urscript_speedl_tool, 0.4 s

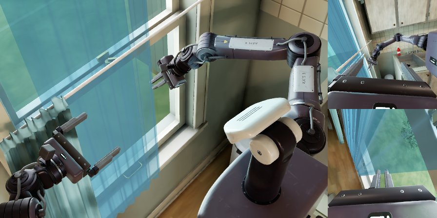R -71 1062 1004, -66 74 13, -44 -51 74, 11. L -186 777 570, 67 7 74, 70 28 -66, 110. Camera 2201, -3 77 64, 100 4 0

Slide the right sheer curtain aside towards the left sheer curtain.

speedl(in_tool([0.148, -0.039, 0.057, 0.00, 0.00, 0.00]), a=5) # right
rq_move(255) # right
speedl(in_tool([-0.001, -0.001, -0.003, 0.00, 0.00, 0.00]), a=5) # left
rq_move(0) # left
